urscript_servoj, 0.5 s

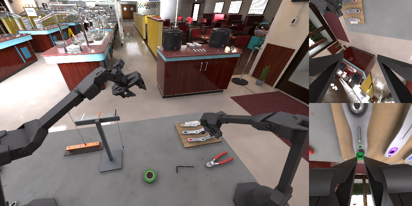R joints 24 16 111 -36 62 116, 438 -415 44, 16 -50 -85, 95 32 -1, 13. L joints 47 22 45 1 65 47, 461 31 365, 49 -56 -67, 16 81 -56, 66. Camera -73 -6 684, 80 -6 -59, -7 -100 0
servoj([0.4276, 0.2829, 1.9396, -0.6332, 1.0881, 2.0205]) # right
rq_move(205) # right
servoj([0.8230, 0.3790, 0.7938, 0.0241, 1.1298, 0.8250]) # left
rq_move(0) # left

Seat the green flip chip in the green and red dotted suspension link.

servoj([0.4300, 0.2947, 1.9461, -0.6413, 1.0699, 2.0292]) # right
rq_move(244) # right
